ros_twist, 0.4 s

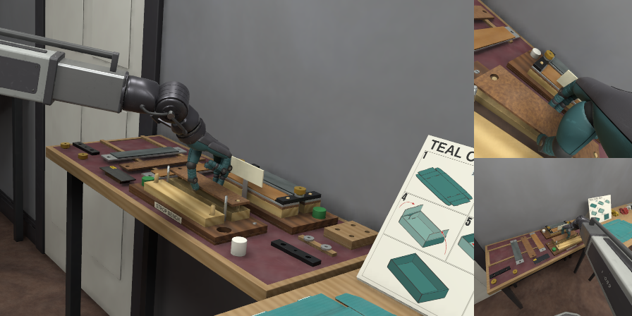R 722 -114 62, 3 0 -100, 96 28 3, 45, tips 15 17 122, 23 77 123, 7 77 122, -8 28 65, -17 31 57. Base. Camera 232 -1396 527, 38 88 -28, 92 -37 9

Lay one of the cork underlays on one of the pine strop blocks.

twist: {linear: {x: 0.002, y: -0.003, z: -0.013}, angular: {x: 0.00, y: 0.00, z: 0.00}}
gripper: {position: 0.031}
thumb: {thumb_x: 0.000, thumb_y: 0.000, thumb_z: 0.000}
index: {index_x: 0.000, index_y: 0.000, index_z: 0.000}
middle: {middle_x: 0.000, middle_y: 0.000, middle_z: 0.000}
ring: {ring_x: 0.000, ring_y: 0.000, ring_z: 0.000}
little: {little_x: 0.000, little_y: 0.000, little_z: 0.000}
cmd_vel: {linear: {x: 0.000, y: 0.000}, angular: {z: 0.000}}
